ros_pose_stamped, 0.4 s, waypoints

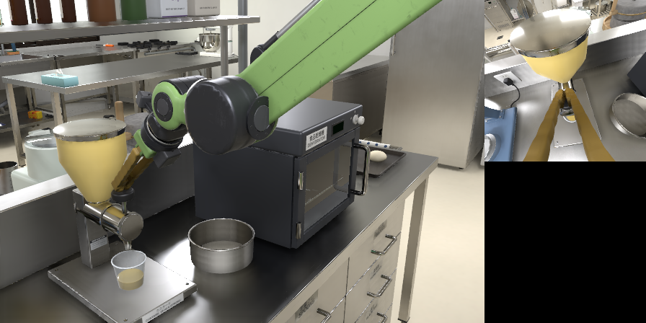R 485 -537 249, 46 -55 -69, -77 -64 0, 0. Camera 389 304 577, -14 -93 -33, -99 15 0
pose: {position: {x: 0.4851, y: -0.5373, z: 0.2492}, orientation: {x: 0.834, y: -0.388, z: 0.355, w: 0.167}}
gripper: {position: 0.0000}

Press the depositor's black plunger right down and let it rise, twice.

pose: {position: {x: 0.4848, y: -0.5373, z: 0.2643}, orientation: {x: 0.837, y: -0.390, z: 0.347, w: 0.164}}
